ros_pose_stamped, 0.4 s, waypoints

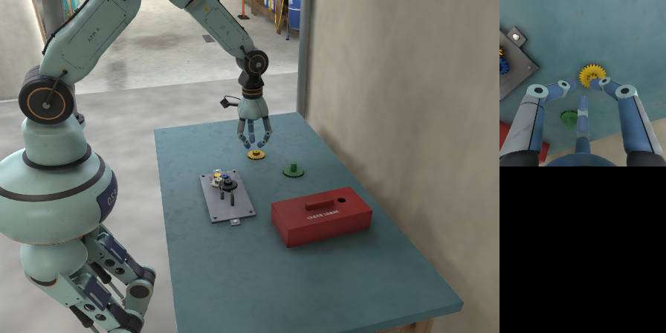R 476 165 60, 0 -1 -100, 78 63 -1, 26, tips 0 -21 147, 18 10 147, -18 10 147. Base. Camera 479 -941 648, -1 85 -52, 100 0 -2
pose: {position: {x: 0.4759, y: 0.1649, z: 0.0601}, orientation: {x: 0.431, y: 0.902, z: -0.005, w: 0.002}}
gripper: {position: 0.0256}
thumb: {thumb_x: 0.0000, thumb_y: -0.0210, thumb_z: 0.1470}
index: {index_x: 0.0179, index_y: 0.0105, index_z: 0.1469}
middle: {middle_x: -0.0179, middle_y: 0.0104, middle_z: 0.1467}
base: {forward: 0.0000, left: 0.0000, turn_left: 0.000}

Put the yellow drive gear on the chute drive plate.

pose: {position: {x: 0.4832, y: 0.1842, z: 0.0425}, orientation: {x: 0.425, y: 0.905, z: 0.000, w: 0.000}}
gripper: {position: 0.0254}
index: {index_x: 0.0181, index_y: 0.0101, index_z: 0.1473}
middle: {middle_x: -0.0177, middle_y: 0.0104, middle_z: 0.1467}
base: {forward: -0.0003, left: 0.0002, turn_left: 0.000}
